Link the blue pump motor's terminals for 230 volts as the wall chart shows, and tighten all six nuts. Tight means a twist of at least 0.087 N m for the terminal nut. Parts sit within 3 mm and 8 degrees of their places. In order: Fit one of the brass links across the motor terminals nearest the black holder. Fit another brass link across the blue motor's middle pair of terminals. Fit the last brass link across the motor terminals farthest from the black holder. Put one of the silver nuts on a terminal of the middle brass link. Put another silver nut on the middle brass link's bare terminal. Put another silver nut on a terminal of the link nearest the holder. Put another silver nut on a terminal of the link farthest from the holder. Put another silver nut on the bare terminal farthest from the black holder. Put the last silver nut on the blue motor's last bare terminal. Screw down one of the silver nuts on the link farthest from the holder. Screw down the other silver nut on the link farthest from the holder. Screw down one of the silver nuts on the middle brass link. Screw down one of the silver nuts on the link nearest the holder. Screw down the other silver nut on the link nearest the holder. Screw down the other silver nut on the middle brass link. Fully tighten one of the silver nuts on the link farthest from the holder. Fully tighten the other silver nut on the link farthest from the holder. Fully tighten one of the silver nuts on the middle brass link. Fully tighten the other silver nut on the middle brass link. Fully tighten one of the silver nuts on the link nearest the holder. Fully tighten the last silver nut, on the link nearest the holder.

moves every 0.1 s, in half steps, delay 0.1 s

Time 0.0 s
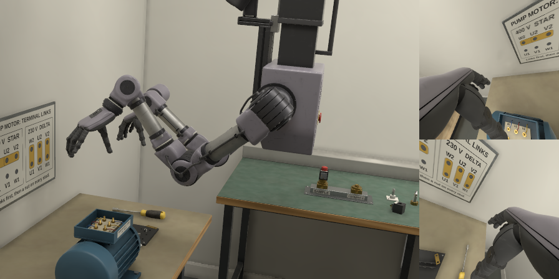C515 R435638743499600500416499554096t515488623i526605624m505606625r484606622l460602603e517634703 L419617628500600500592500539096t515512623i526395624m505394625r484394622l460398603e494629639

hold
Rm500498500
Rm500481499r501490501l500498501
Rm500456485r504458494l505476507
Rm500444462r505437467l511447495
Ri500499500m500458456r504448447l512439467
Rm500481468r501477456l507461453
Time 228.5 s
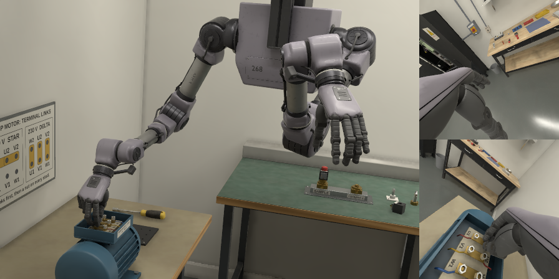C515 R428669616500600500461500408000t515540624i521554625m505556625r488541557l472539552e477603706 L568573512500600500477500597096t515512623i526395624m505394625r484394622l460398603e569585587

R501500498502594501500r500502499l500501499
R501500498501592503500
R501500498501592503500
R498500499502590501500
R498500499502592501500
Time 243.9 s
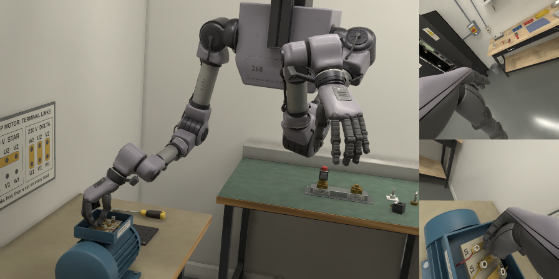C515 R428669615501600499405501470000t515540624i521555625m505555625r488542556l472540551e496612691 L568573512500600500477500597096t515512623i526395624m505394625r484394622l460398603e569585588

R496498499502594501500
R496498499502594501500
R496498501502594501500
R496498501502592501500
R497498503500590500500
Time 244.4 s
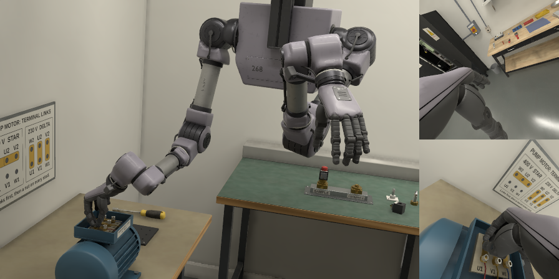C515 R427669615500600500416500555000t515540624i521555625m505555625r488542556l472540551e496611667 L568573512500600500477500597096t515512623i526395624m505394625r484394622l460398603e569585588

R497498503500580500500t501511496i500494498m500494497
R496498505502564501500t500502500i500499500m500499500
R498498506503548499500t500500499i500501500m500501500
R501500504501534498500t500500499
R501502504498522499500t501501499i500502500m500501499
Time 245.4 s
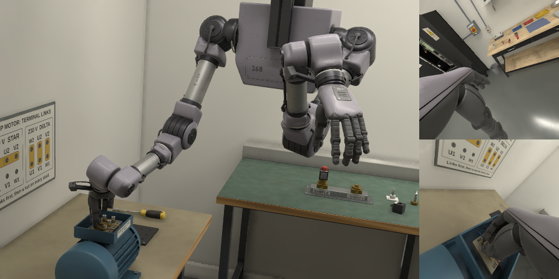C515 R426669615500600500478500598008t515535624i522559625m505556624r488542556l472540551e484604650 L567573512500600500477500597096t515512623i526395624m505394625r484394622l460398603e569585588

Rm500507502
hold
Rm500507503
Rm500507503
R503502503500498500500m500508503
R503498503500492500500m500508503
R506494502500484500500m500507503
R506492502500472500500
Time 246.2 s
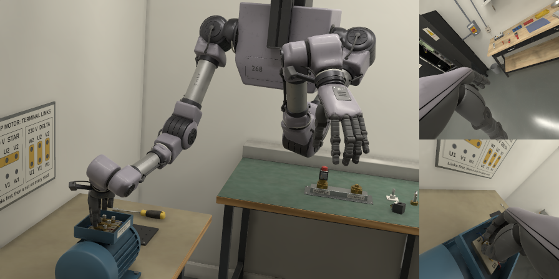C515 R426668615500600500476500597011t516534623i522559625m505561625r488542556l472540551e485604651 L567573512500600500477500597096t515512623i526395624m505394625r484394622l460398603e569585587

R504492501500458500500m500504502
R504494501500442500500m500502501
R504498499500424500500m500500501
R504500499500408500500i500501500m500497498r500499504l500499503
R504500501500398500500t499499501m500496498r500498506l500498505
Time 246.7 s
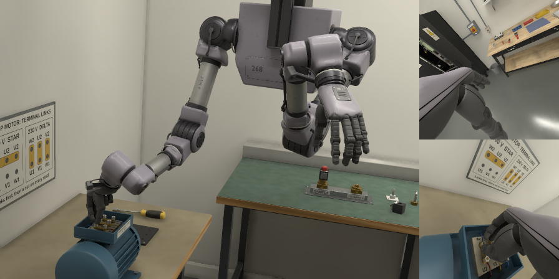C515 R427666615500600500436500577013t516534623i522559625m505565628r488542556l472540551e492609661 L567573512500600500477500597096t515512623i526395624m505394625r484394622l460398603e569585587

R501500503498394499500r500497507l501498505
R499500502498390499500r500499506l500499505
R499500504497392501500r500500504
R499498502497390501500
R499498502498392499500m500499500r500500502l500500501
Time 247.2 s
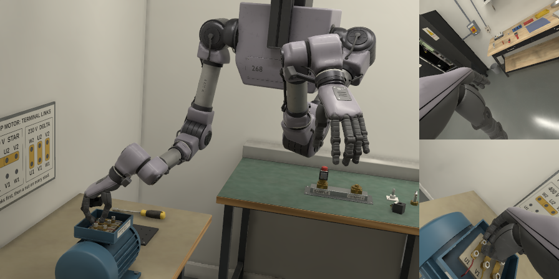C515 R428666616501600501401501489013t515533624i522560625m505562626r489540564l473537558e497612687 L568573512500600500477500597096t515512623i526395624m505394625r484394622l460398603e569585587

R499498502498390499500r500500501
R497498501498390499500
R497498501496392499500
R496498501496392499500
R496498501498394499500
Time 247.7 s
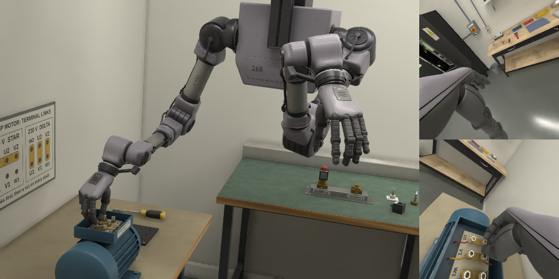C515 R427667616500600501456501410012t515533624i522560625m505561626r489540566l473537559e480604706 L568573512500600500477500597096t515512623i526395624m505394625r484394622l460398603e569585587

R496496499499394497500t500499500
R496496499499392497500
R497496497499390497500
R498496495499392497500
R500496494499404497500
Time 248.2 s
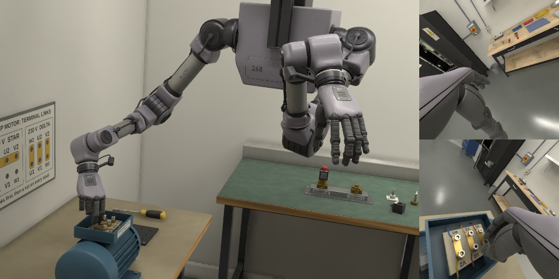C515 R426667617499600501550501414013t515533624i522560625m505561626r489540566l473537559e461596697 L567573512500600500477500597096t515512623i526395624m505394625r484394622l460398603e569585588

R501500496501420498500
R503504499501438498500
R503506499501456498500
R500510500503472499500
R501512498502482501500t500502500i500499500m500497500
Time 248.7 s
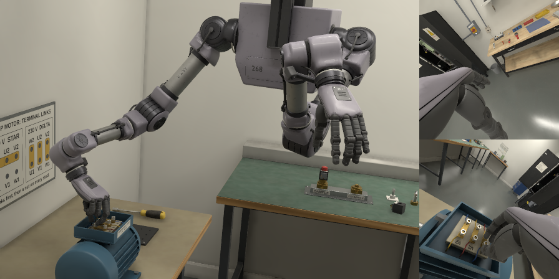C515 R427667616500600499594500465013t515533624i522560625m505561626r489540566l473537559e459596674 L567573512500600500477500597096t515512623i526395624m505394625r484394622l460398603e569585588

R501508498500490500500t500505500i500496500m500494500
hold
R500502500t500505500i500496500m500494499
Rt500499500i500496500m500500499
Rt500499500i500496500
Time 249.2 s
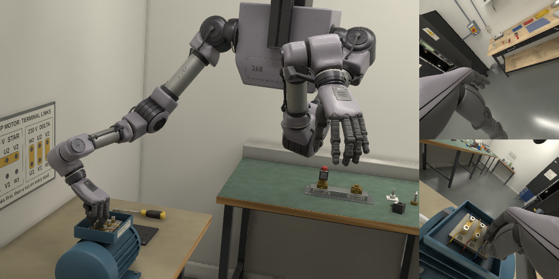C515 R427669616500600500596500474005t515536625i521557625m505556626r489540566l473537559e459596669 L567573512500600500477500597096t515512623i526395624m505394625r484394622l460398603e569585587

R499500502502504501500t500503499i500501500m500498499
R499500502500510500500t501511497i500497498m500494498r500500499l500500499
R499500502500518500500t502516495i500495498m500491497r500500497l500500497
R499500502500534500500t502515495i499493497
R499500502500550500500t502515495m500491496r500500497
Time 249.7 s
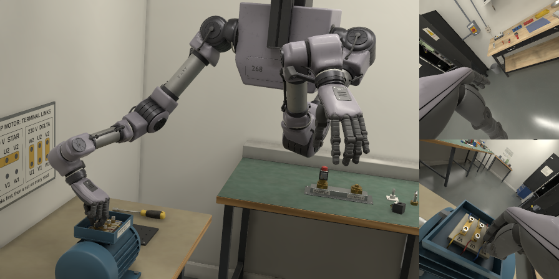C515 R427669616500600500594500466003t515538624i521554624m505556626r489540565l473537558e459596671 L567573512500600500477500597096t515512623i526395624m505394625r484394622l460398603e569585587

R501500503500566500500t502516494i499493497m500490495r500500497l500500498
R501500503500580500500t502518493m500489494l500500498
R503500503500588500500t502518493i499492497r500500497l500500498
R503500503498592499500m500488494r500501497l500501498
R504502501497592501500l500501498
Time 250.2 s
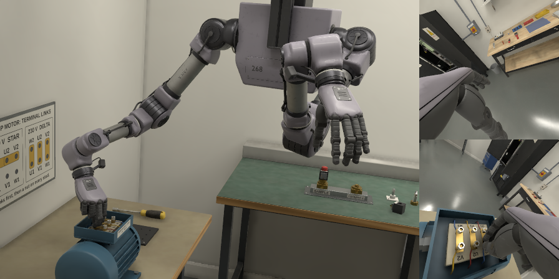C515 R427669616500600501556501417000t515539624i521554624m505556626r489540560l473537555e461597693 L568573512500600500477500597096t515512623i526395624m505394625r484394622l460398603e569585587

R502502501499590502500
R502500501500592500500m500489494r500501498l500501498
R502500501500592500500
R503500499499592502500
R503500499499592502500t501516494m500488494r500501499l500501499
